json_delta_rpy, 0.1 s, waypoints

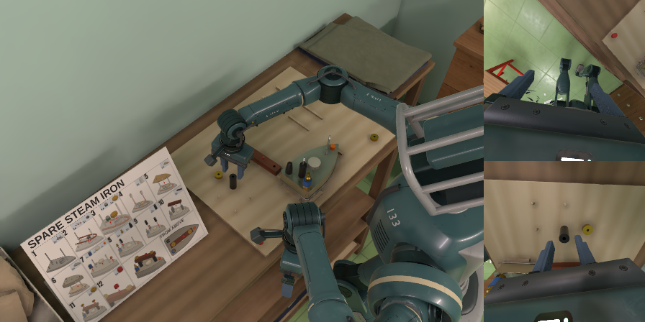R 554 -148 90, 0 -1 -100, 98 -20 0, 40. L 300 186 266, 0 0 -100, 0 -100 0, 110. Base. Camera 245 739 1361, 18 -58 -79, -95 -31 0

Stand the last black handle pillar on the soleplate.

{"right": {"position": {"x": 0.0, "y": 0.0, "z": -15.0}, "rotation": {"roll": -0.1, "pitch": 0.0, "yaw": 0.2}}, "base": {"forward": 0.5, "left": 0.2, "turn_left": 0.1}}
